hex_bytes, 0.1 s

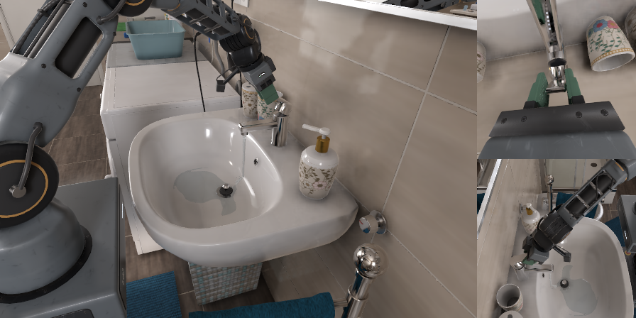R 86 304 798, 48 86 16, -31 0 95, 30. Camera 1333, 1 54 84, 100 -1 0

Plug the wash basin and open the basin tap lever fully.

800800800800800800FFF
